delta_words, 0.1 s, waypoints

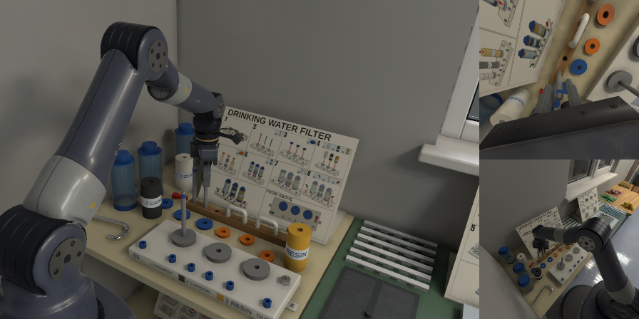R -64 571 986, -1 100 0, 18 0 -98, 28. Base. Camera 686, 3 45 89, 100 -6 0

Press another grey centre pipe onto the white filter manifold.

R down 6 tipaway 0 B500501500
